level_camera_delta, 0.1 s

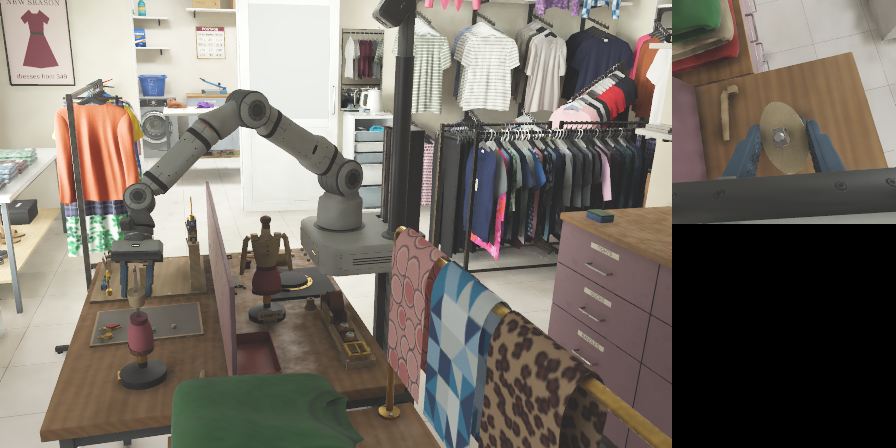R -457 560 1276, 6 87 -50, -99 0 -11, 43. Base. Camera 786, 1 29 96, 100 -2 0

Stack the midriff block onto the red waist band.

R501524501500500500490 B500500500
